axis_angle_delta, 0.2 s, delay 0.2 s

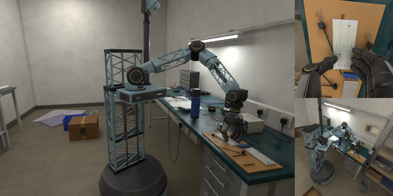R 679 308 35, -1 -3 -100, 41 91 -3, 40, tips 0 -31 176, 30 32 178, 0 32 178, -30 32 178. Base. Camera 1114 -715 548, -76 60 -25, 62 78 0

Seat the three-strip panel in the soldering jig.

position: 0.0 0.0 -0.1; gripper: 2.5; thumb: 0.0 1.2 -0.4; index: 0.0 -0.7 -0.2; middle: 0.0 -0.6 -0.1; ring: 0.0 -0.7 -0.2
